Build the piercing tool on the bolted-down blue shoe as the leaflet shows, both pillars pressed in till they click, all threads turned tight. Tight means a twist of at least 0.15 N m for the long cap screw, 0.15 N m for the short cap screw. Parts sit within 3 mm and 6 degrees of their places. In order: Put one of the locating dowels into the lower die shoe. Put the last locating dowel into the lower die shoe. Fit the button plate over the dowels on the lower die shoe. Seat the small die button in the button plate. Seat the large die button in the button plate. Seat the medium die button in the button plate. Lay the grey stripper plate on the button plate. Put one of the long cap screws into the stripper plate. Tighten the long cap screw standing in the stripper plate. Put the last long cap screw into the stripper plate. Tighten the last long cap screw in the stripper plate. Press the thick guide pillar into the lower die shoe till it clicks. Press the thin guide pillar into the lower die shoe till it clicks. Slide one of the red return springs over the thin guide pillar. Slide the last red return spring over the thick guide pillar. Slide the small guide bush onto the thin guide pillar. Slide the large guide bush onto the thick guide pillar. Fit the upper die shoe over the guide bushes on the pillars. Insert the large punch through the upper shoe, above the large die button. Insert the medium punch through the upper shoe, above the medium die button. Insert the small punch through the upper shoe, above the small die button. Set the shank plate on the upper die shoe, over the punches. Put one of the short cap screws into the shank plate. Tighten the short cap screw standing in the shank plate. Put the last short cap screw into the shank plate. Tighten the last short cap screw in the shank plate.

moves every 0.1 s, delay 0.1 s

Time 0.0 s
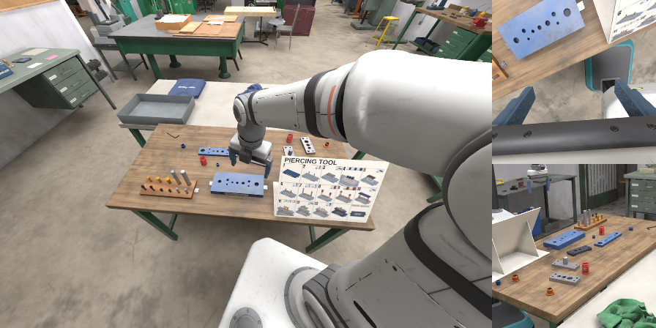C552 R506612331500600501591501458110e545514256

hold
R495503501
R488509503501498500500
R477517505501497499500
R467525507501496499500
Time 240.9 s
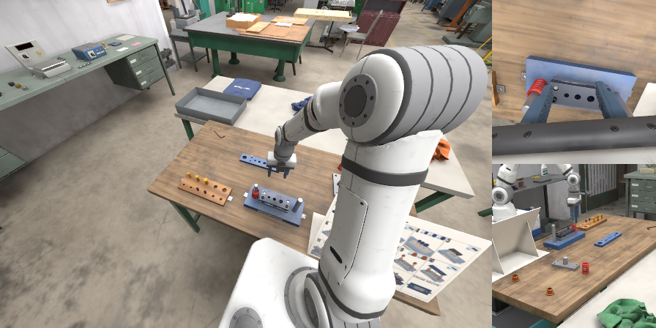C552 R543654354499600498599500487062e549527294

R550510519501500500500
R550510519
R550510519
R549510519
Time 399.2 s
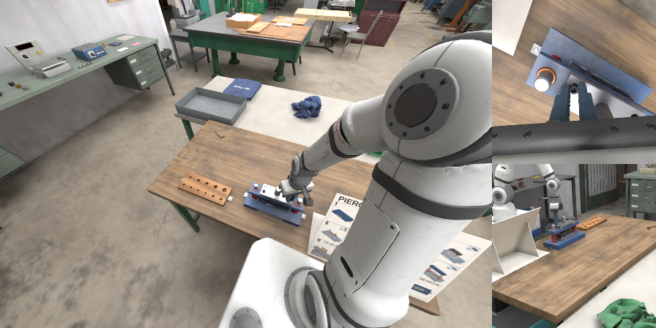C552 R549658325500600500402500478010e550520279

hold
hold
hold
R500500500500498500500
R500501500500481500500
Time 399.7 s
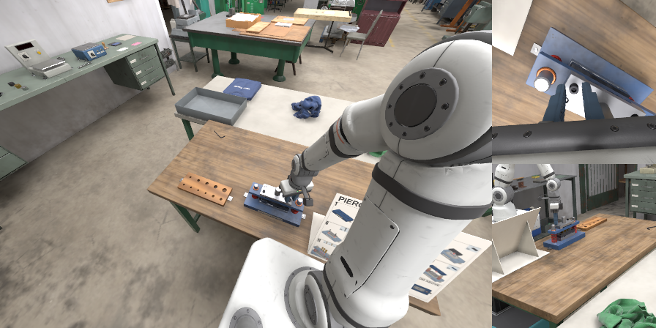C552 R549659325500600500402500478021e550520279

R500501500500459500500
R500501500500447500500
R500500499500444500500
R500500499500444501500
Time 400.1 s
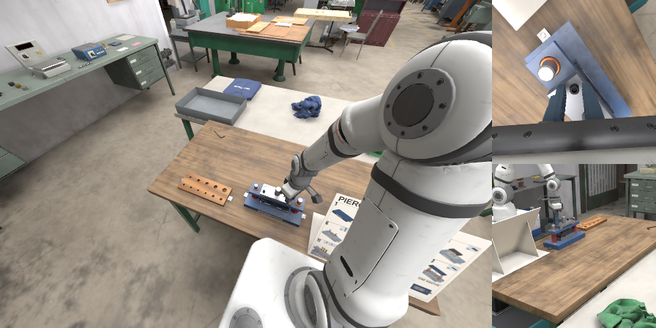C552 R549659325500600500432500427021e550520279

R500500500500444501500
R500500501500444501500
R500500500500444500500
R500500500500444500500
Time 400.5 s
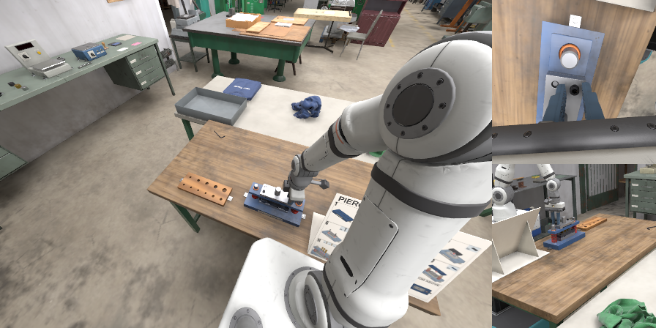C552 R549659326500600500508500400021e550520279

R500499500500444500500
R500499500500444501500
R500500500500443501500
R500500500500444500500
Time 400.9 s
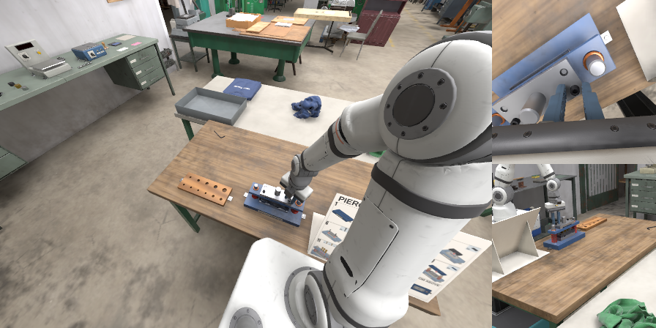C552 R549659325500600500579500439021e550520279

R500500500500444500500
R500500500500444500500
R500500500500444500500
R500500500500444500500
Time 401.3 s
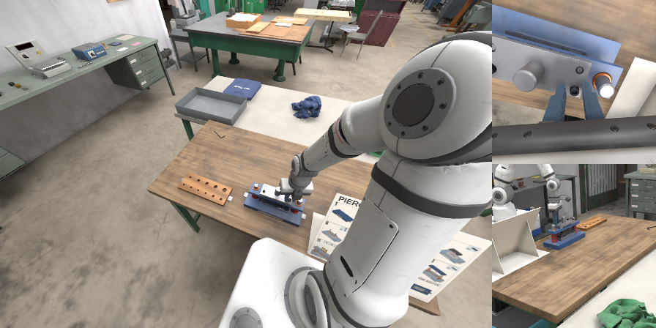C552 R549659326500600500599500517021e550520279

R500500500500443501500
R500500499500443501500
R500500500500444500500
R500500500500444500500
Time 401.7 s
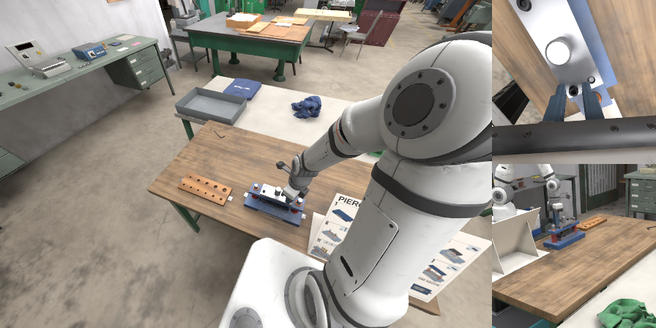C552 R549659325499600500553500585021e550520279

R500500500500444500500
R500499500500444500500
R500499500500444500500
R500500500500444501500
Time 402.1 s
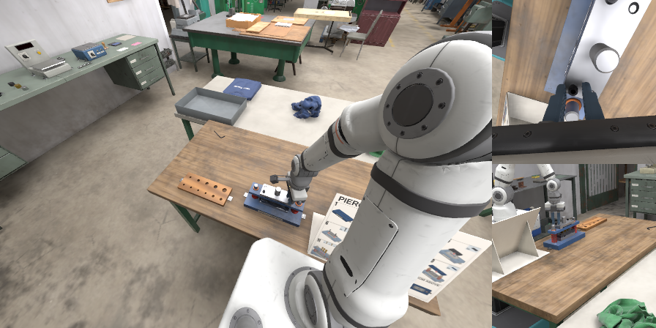C552 R549659326500600500474500596021e550520279

R500500500500444501500
R500500500500444500500
R500500500500445500479
R500500500500462500500
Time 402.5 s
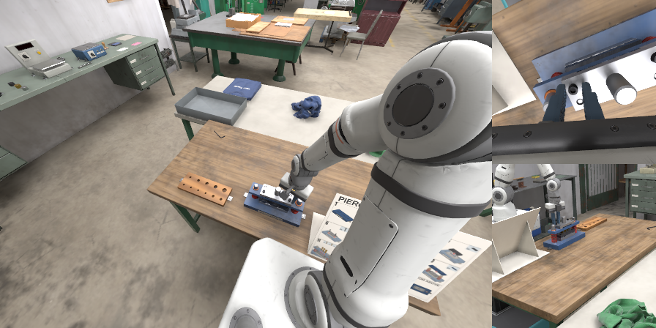C552 R549659326500600500411500546021e550520279

R501500500500484500500
hold
R500500500500502500500
R500500500500521500500
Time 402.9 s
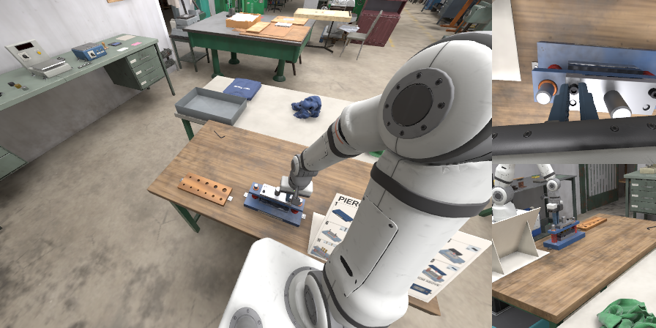C552 R549659325500600500403500523012e550520279

R500500500500544500500
R500500500500556500500
R500500500500559500500
R499500500500560499500
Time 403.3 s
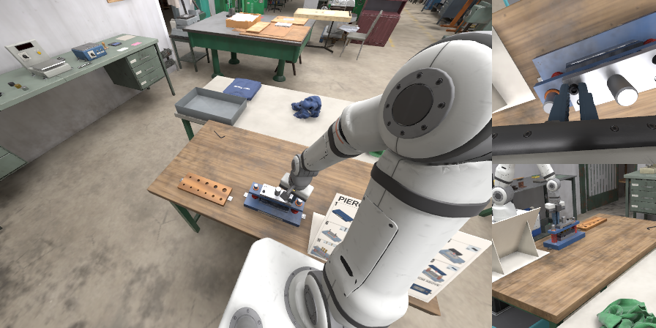C552 R549659325500600500436500577012e550520279

R499500500500560499500
R499500501500560499500
R499500501500560500500
R499500501500560500500
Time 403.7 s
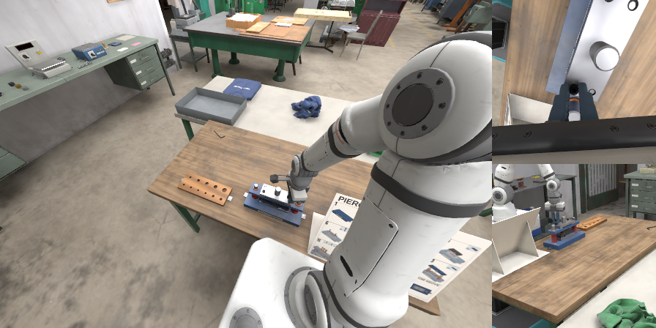C552 R549659325500600500519500598012e550520280

R499500501500560499500
R499500501500560499500
R499500502501560500500
R500500502501560500500
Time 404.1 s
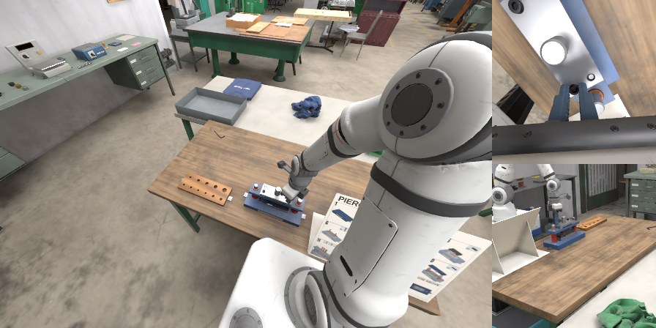C552 R549659325500600499588500547012e550520280

R500500502501560499500
R500500502500560499500
R500500502500560499500
R500500502500560499500
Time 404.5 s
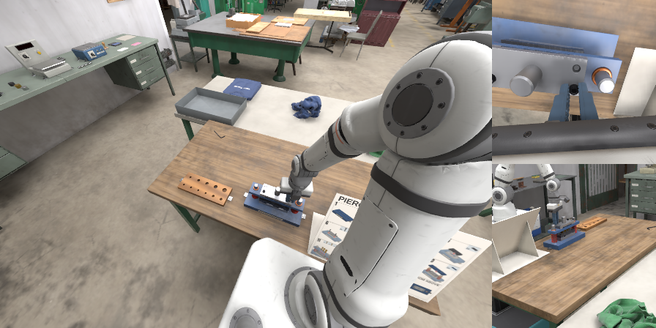C552 R549659325500600499592500462012e550520280

R501500502501559499500
R501500502501559499500
R501500501500560499500
R501500501500560499500
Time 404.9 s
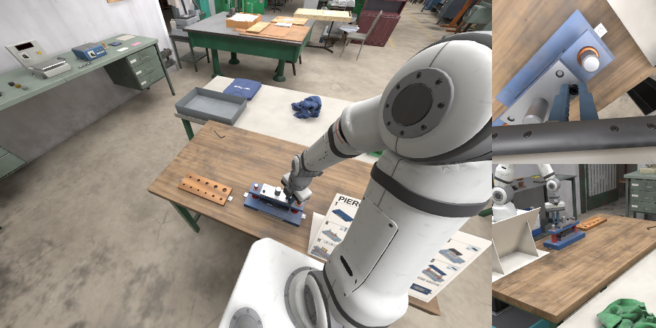C552 R549659325500600500529500404012e551520280

R501500501500560499500
R501500501500560499500
R501500501500560499500
R501500500500560499500
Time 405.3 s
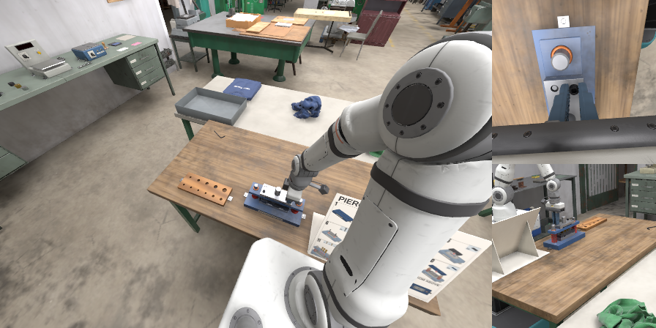C552 R549659325499600500444500417012e551520280

R501500500500558499500
R501500500500540499500
R501500500500517499500
hold
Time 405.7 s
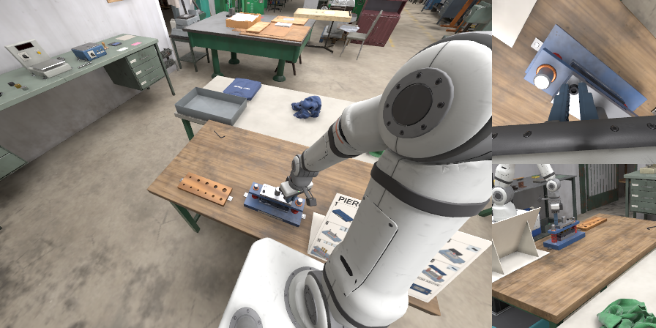C552 R549659325499600500404500471012e551520280

hold
R500500500500499500510
R500500500500499500509
R500500500500500499500
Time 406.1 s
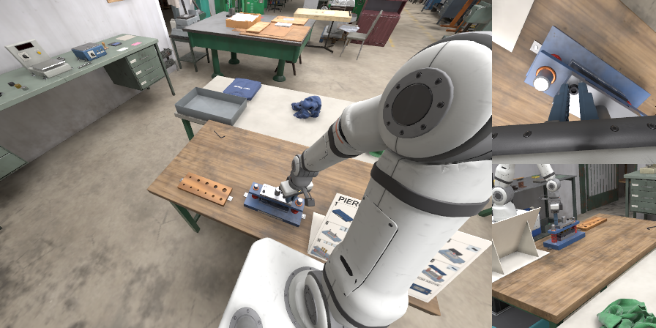C552 R549659325499600500404499472012e550520280

hold
R500499500500498500500
R500499500500480500500
R500500500500457500500
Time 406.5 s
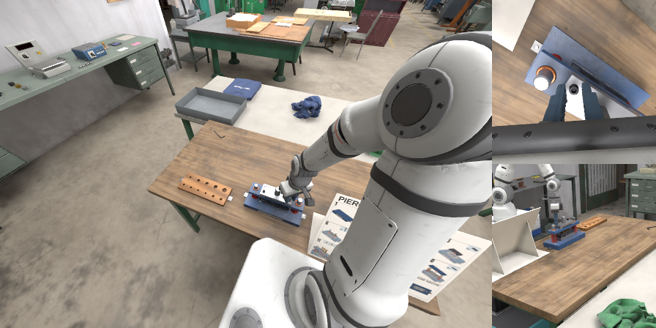C552 R549659325500600500408500461021e550520279

R500500500500444501500
R500500500500441501500
R500500500500440501500
R500500500500440500500
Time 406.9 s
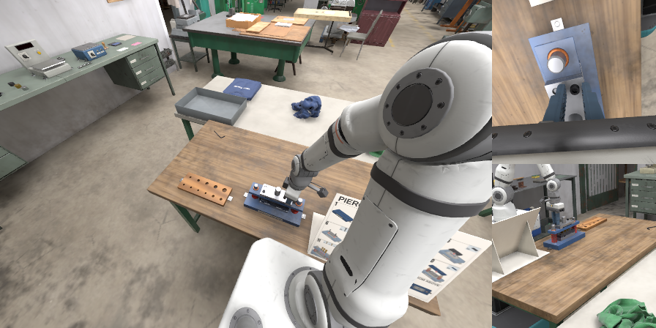C552 R549659326500600500469500405021e550520280

R500500500500440500500
R500499499500440501500
R500499499500440501500
R500500500500440500500
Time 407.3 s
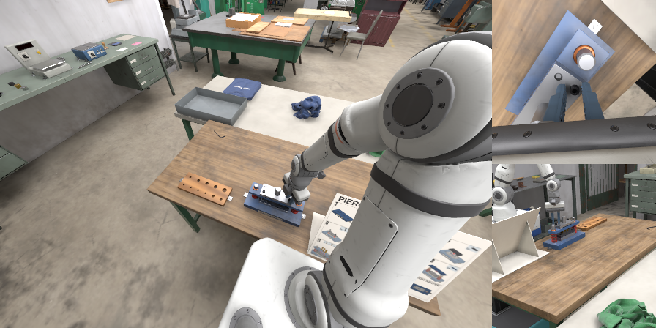C552 R549659325500600500554500416021e550520279

R500500500500440500500
R500500500500440500500
R501500500500440501500
R500500500500440501500
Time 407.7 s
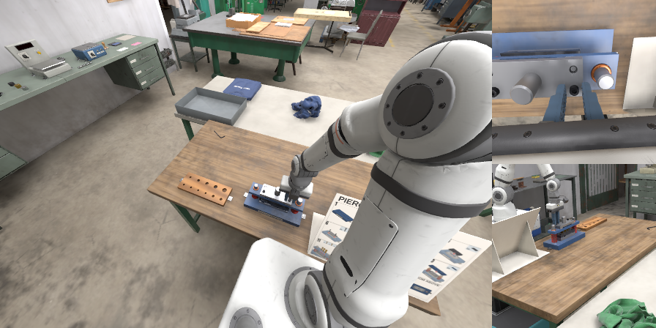C552 R549659325500600500599500489021e550520279

R500500500500440500500
R500500500500440500500
R500500500500440500500
R500500500500441500500
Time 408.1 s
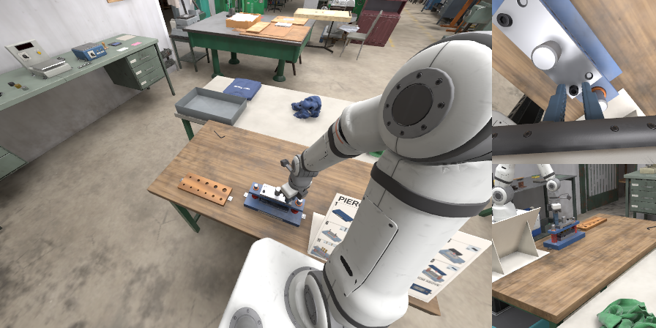C552 R549659325500600500572500570021e550520279

R500500500500441500500
R500499500500440501500
R500499500500440501500
R500500500500440500500
